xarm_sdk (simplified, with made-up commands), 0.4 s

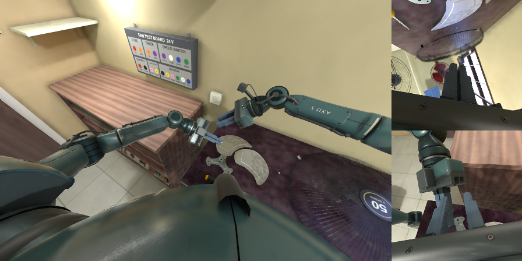R 499 -6 1018, 0 77 -64, 100 0 0, 24. L 462 -12 935, -2 -91 -42, 82 -26 51, 2. Base. Head 11 49. Camera 106 16 1396, 65 13 -75, 20 -98 0
right.set_servo_cartesian([499.2, -6.3, 1018.0, -179.6, -50.2, 89.7])
right.set_gripper_position(185)
left.set_servo_cartesian([461.6, -11.7, 935.4, 129.6, 48.4, 30.6])
left.set_gripper_position(16)
base.move(0.0, 0.0, 0.0)
head.move(11.5, 48.7)

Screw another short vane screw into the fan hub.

right.set_servo_cartesian([499.3, 12.2, 1001.5, -179.8, -50.2, 89.8])
left.set_servo_cartesian([493.5, 29.1, 963.3, 126.3, 80.7, 35.0])
left.set_gripper_position(0)
head.move(11.5, 48.5)
